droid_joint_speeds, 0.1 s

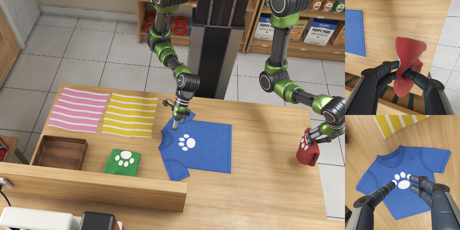R joints -26 -26 132 -28 -78 -135, 336 -151 132, -1 0 -100, -94 34 0, 29, tips 0 -24 146, 12 22 147, -12 22 147. L joints 29 7 117 -23 -110 -130, 424 420 211, 0 -25 -97, 1 97 -25, 2, tips 0 9 142, 12 -12 145, -12 -9 145. Torso joints 688. Base. Camera 1111 -173 1356, -56 -1 -83, -7 100 4

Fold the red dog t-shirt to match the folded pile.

[0.00, 0.00, 0.00, 0.00, 0.00, 0.00, 0.77, 0.000, 0.000, 0.000, 0.000, 0.000, 0.000, 0.000, 0.000, 0.000, 0.05, 0.05, 0.06, 0.12, -0.15, 0.11, 1.00, 0.000, 0.000, 0.000, 0.000, 0.000, 0.000, 0.000, 0.000, 0.000, 0.000, 0.000, 0.000, 0.00]
